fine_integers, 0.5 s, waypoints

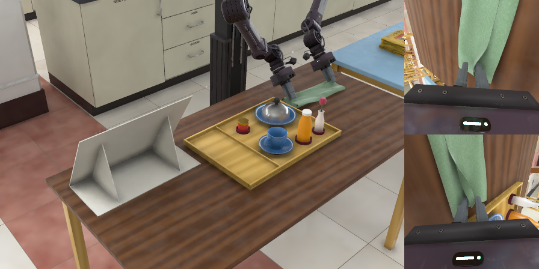R 388 -98 26, 68 -5 -73, 73 -6 69, 14. L 410 151 26, 68 -5 -73, -73 6 -68, 14. Base. Camera 1528 -1578 1062, -63 54 -56, 65 76 -1
38787,-9840,2632,18391,16983,6748,1396,40998,15144,2640,-17204,18596,-7369,1418,0,0,0

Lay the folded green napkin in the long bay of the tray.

35847,-9725,4613,19878,17683,5441,1396,37704,15578,4655,-18231,19577,-5951,1418,4,-11,2
